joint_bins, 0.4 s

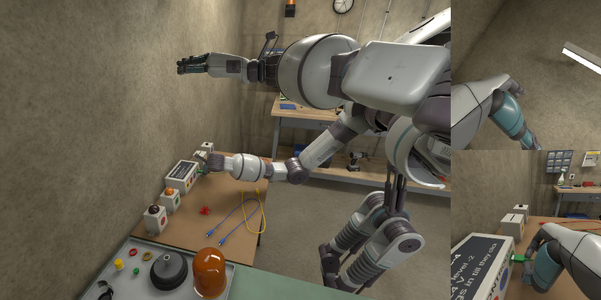R joints 41 5 -17 80 -35 -99 120, 803 -276 33, 50 -14 -85, -26 -97 1, 0, tips 23 44 134, 27 71 136, 9 55 80. L joints -35 132 66 125 29 -61 168, 705 59 682, 69 -69 -24, -73 -66 -20, 119, tips 21 14 152, 30 -130 154, 6 -130 154. Torso joints 547. Base. Camera 543 802 803, 10 -87 -49, -99 -12 -1

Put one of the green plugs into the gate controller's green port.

133 127 129 119 128 132 129 0 128 128 128 128 128 128 128 128 128 127 129 128 127 128 129 128 255 128 128 128 128 128 128 128 128 128 128 128 128 128
